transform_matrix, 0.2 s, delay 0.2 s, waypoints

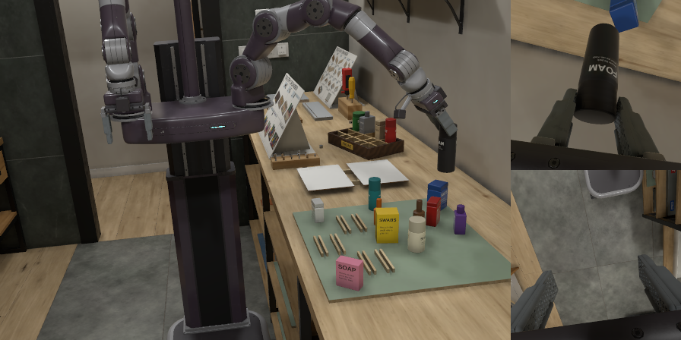R 307 -165 316, 0 0 -100, 0 100 0, 94. L 336 695 267, -4 58 -81, -100 -9 -1, 45. Base. Camera 1725 42 705, -94 8 -34, 11 99 -7
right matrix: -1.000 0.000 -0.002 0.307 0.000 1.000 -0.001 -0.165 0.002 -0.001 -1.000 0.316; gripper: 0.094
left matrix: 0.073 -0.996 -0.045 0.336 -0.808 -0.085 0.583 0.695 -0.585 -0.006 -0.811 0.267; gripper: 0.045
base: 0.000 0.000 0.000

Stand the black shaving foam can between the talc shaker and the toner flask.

right matrix: -1.000 0.000 -0.001 0.307 0.000 1.000 0.000 -0.165 0.001 0.000 -1.000 0.316
left matrix: 0.183 -0.974 -0.130 0.270 -0.790 -0.225 0.570 0.714 -0.585 -0.001 -0.811 0.272; gripper: 0.039
